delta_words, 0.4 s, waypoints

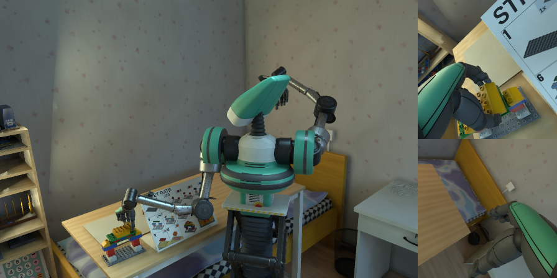R 387 367 1925, 0 100 0, 32 0 95, 96, tips 15 -12 123, 21 106 124, 4 106 125, -13 107 122, -28 104 102. L -420 829 1446, 0 100 1, 57 1 -82, 58, tips 15 -11 124, 24 -83 126, 6 -84 126, -10 -43 56, -22 -42 51. Base. Camera 971, -1 27 96, 100 4 0

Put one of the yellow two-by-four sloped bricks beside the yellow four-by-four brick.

R right 0t500500500 L right 1 down 3 ccw 1 close 15t501474496i499513499m500512497r500500501l500500500 B500500500
